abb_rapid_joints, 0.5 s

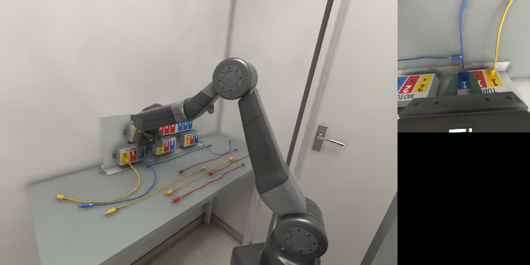R joints -51 39 71 -10 46 23, 543 443 925, 35 23 -91, -54 84 0, 24. Torso joints 345. Base. Camera -254 387 1298, 92 -23 -31, -22 -97 8
MoveAbsJ [-50.6,39.2,71.1,-10.0,46.2,23.2], vmax, fine, tool0;
g_MoveTo 24.5;
Set_torso [345.3];
Set_base [0.0,0.0,0.0];

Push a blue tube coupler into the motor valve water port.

MoveAbsJ [-47.2,36.5,72.1,1.0,46.6,-1.9], vmax, fine, tool0;
g_MoveTo 29.5;
Set_base [0.2,0.1,0.0];
